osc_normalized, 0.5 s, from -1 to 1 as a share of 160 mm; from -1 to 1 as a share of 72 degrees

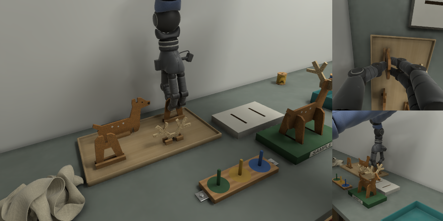R 807 -182 76, -3 1 -100, -93 36 3, 0, tips 0 -12 176, 15 11 178, -15 11 178. Base. Camera 358 310 392, 62 -63 -46, -74 -67 -7

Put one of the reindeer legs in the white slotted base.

[-0.014, -0.009, 0.226, 0.000, 0.000, -0.007, 1.00, 0.000, 0.000, 0.000, 0.000, 0.000, 0.000, 0.000, 0.000, 0.000, 0.000, 0.000, 0.000]
